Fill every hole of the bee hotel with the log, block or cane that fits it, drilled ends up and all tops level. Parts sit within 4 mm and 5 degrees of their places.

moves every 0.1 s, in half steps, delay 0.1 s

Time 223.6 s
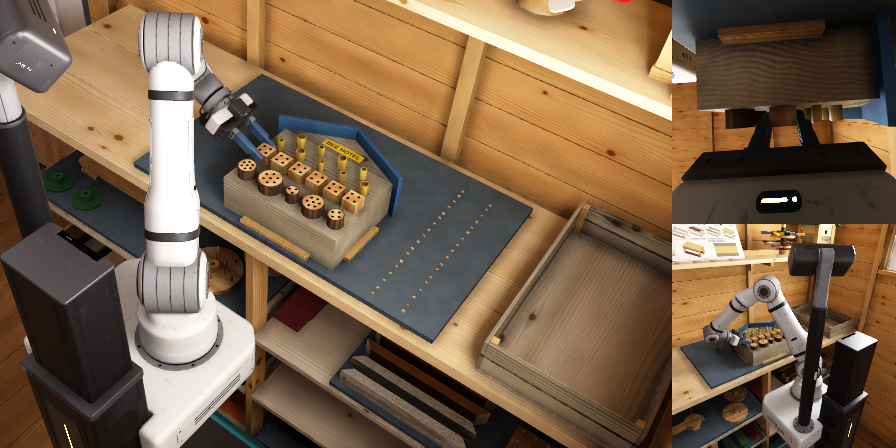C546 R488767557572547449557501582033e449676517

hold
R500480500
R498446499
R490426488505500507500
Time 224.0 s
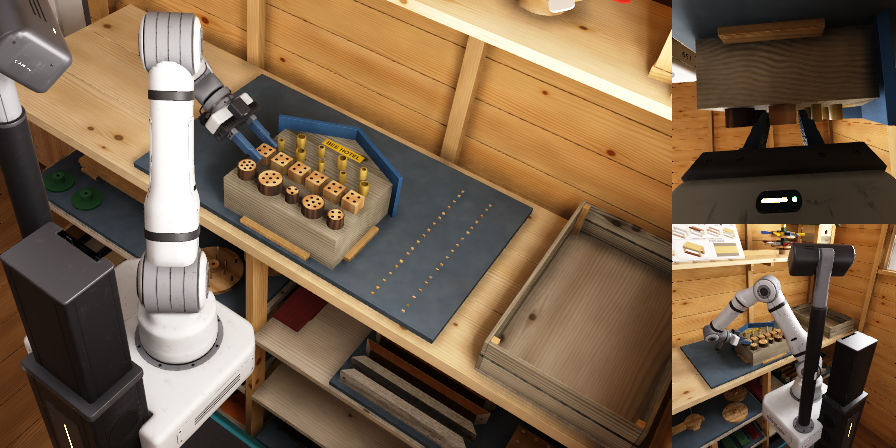C546 R488765557572546449557501582041e450676517

R477428473514500518500
R468436460519500525540
R464444456521502530540
R460450454521502530540
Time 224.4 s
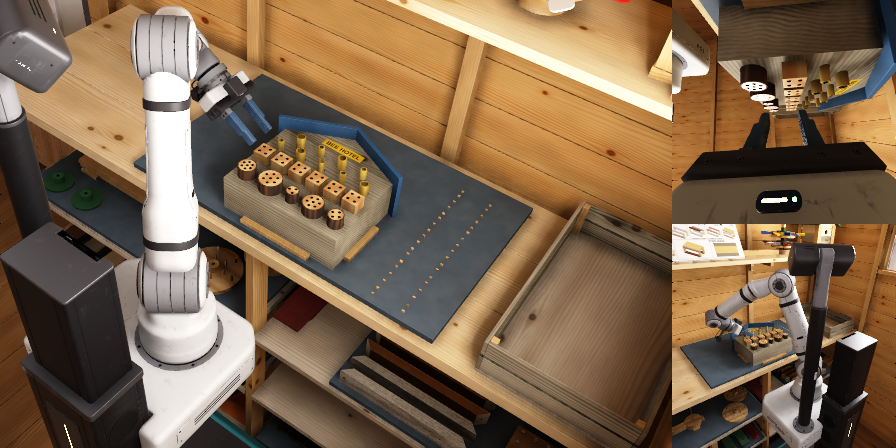C546 R484750552566559454557501582041e450667499

R459452456521500530540
R459454456521500530540
R463460457521500530540
R468474465516500526536
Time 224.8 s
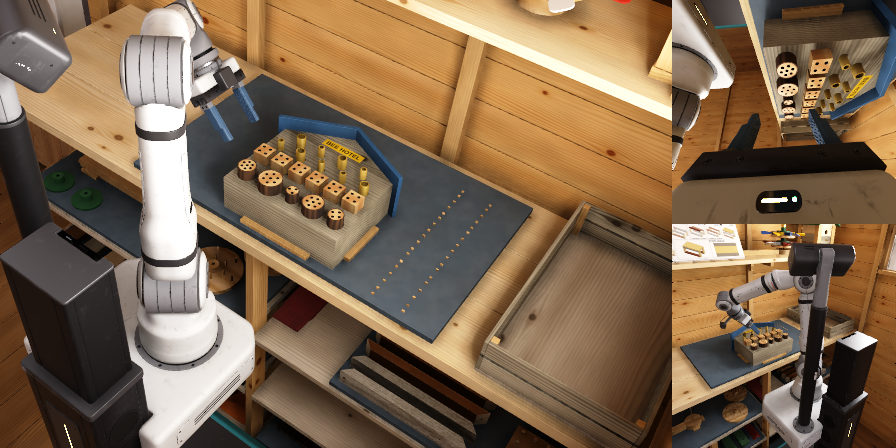C546 R475739542550579465557501582074e452662475

R475492474513500520500
R483504485507502512500
hold
hold
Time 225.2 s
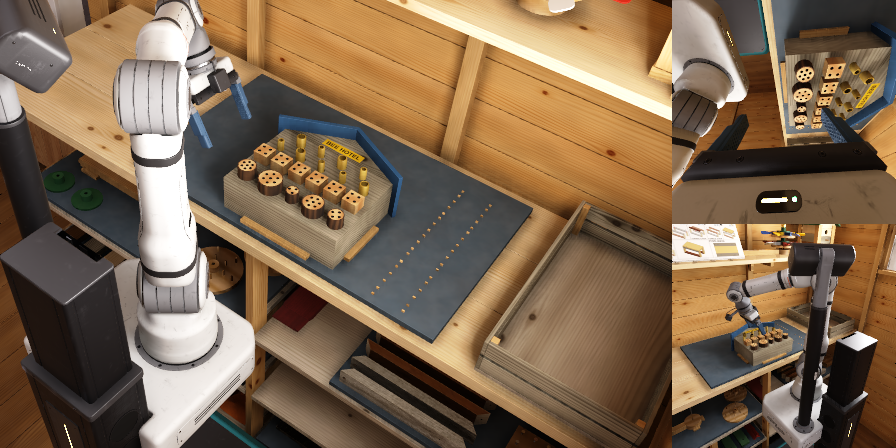C546 R469736536537589473557501582110e453661461

R500500500500500500500
hold
hold
hold
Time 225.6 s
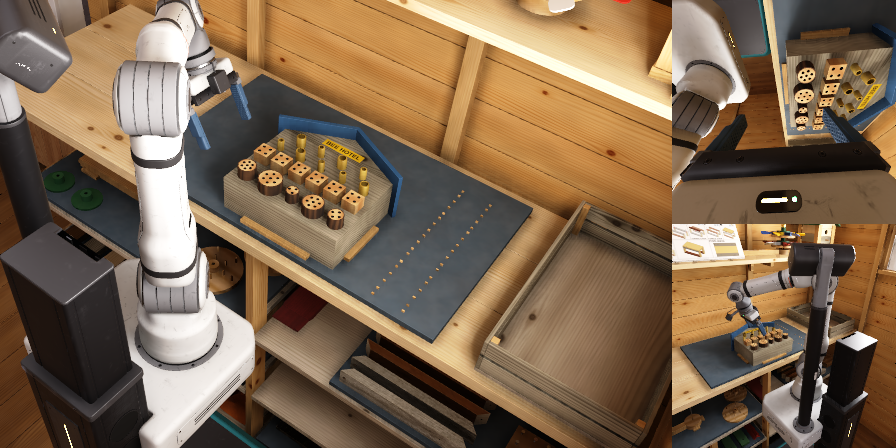C546 R469737536536589473557501582110e453661461

hold
hold
hold
hold
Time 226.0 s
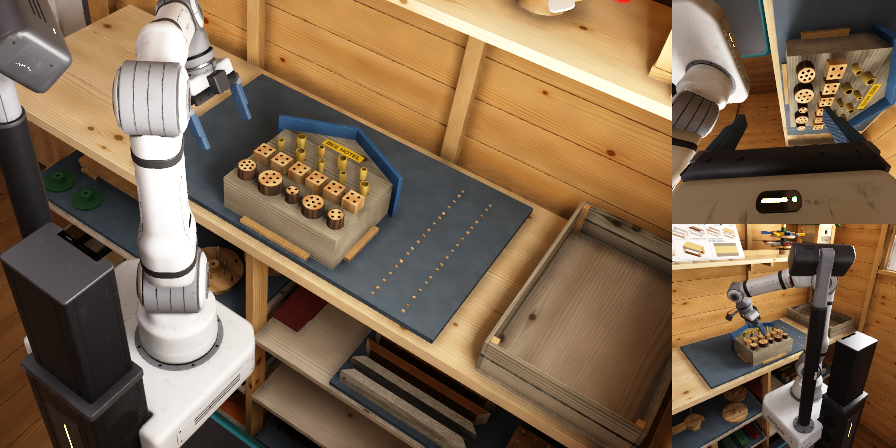C546 R469737536536589473557501582110e453661461

hold
hold
hold
hold
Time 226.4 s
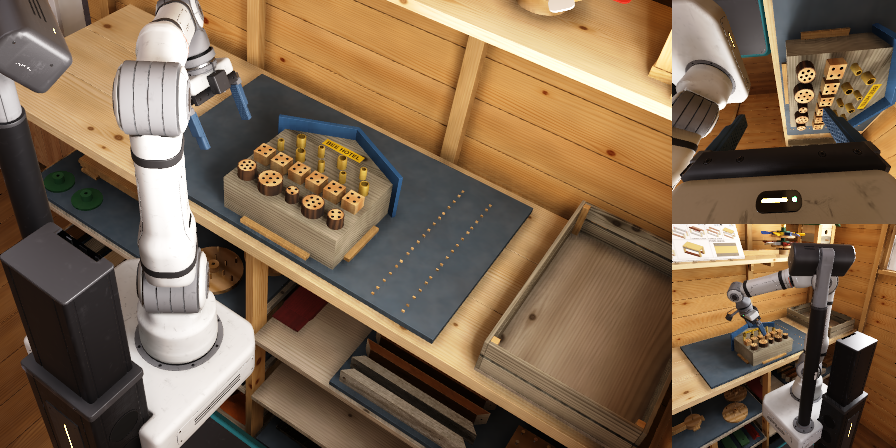C546 R469737536537589473557501582110e453661461

done
